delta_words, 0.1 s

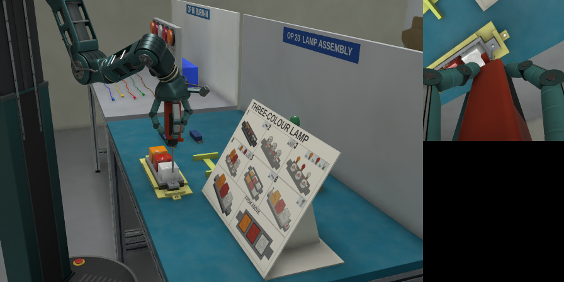R -106 414 1196, -1 100 -1, -70 -2 -72, 41, tips 0 -29 151, 23 13 151, -26 15 151. Base. Camera 608, 0 35 94, 100 -1 0

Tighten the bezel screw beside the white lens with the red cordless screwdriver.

R left 3 down 15 tipnear 1 tipright 1 close 15t499533483i474486486m535471472 B500500500
